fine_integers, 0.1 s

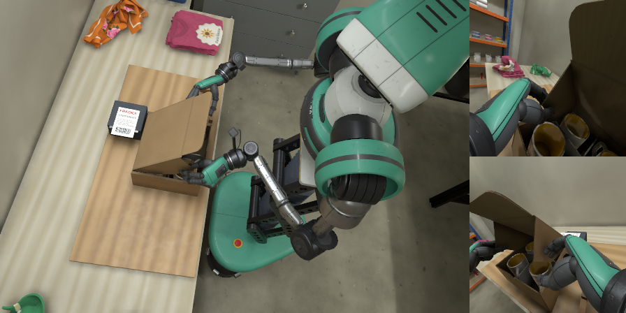R 381 -126 182, -4 82 -56, 97 17 18, 46, tips 15 17 125, 24 78 126, 6 77 125, -10 40 66, -21 39 59. L 402 106 174, 85 -9 -52, -22 -95 -21, 0, tips 17 -40 124, 24 -57 127, 6 -52 125, -10 -43 56, -22 -42 51. Base. Camera 394 569 1242, -12 -45 -88, -98 -11 19
38150,-12573,18185,-14220,-18656,-9432,4584,1511,1651,12455,2361,7763,12589,627,7705,12548,-967,4017,6585,-2121,3878,5940,40182,10580,17357,-26333,4612,-15071,0,1664,-4013,12427,2426,-5709,12675,630,-5183,12517,-1036,-4312,5605,-2206,-4181,5112,0,0,0

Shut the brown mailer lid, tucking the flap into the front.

38777,-14588,21148,-14286,-18638,-9286,4666,1509,1635,12408,2388,7954,12606,651,7733,12545,-956,4016,6549,-2097,3880,5948,39876,10413,16755,-26138,4758,-15286,37,1190,-5523,11822,2112,-4237,12117,616,-5125,12537,-1072,-4268,5554,-2168,-4176,5110,2,-11,0
